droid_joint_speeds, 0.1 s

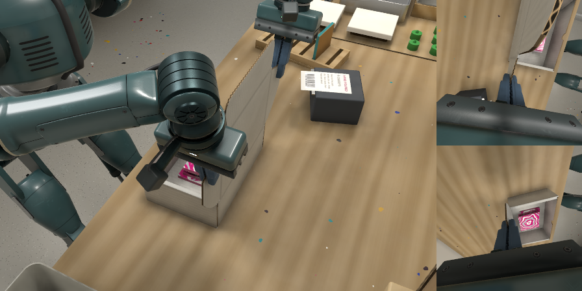R joints 107 27 -93 62 -65 95 -57, 564 -147 192, -5 26 -96, -100 -8 3, 2. L joints 101 32 -82 73 106 -97 -42, 542 148 192, 0 -26 -97, -100 -7 2, 2. Torso joints 294. Base. Camera 777 -486 660, -35 61 -71, 87 50 0

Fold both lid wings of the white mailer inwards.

[0.23, 0.17, -0.35, 0.39, 0.17, -0.32, 0.98, 0.97, 0.18, 0.19, -0.26, 0.43, 0.04, 0.32, 1.13, 0.97, -0.002, 0.000, 0.000, 0.00]
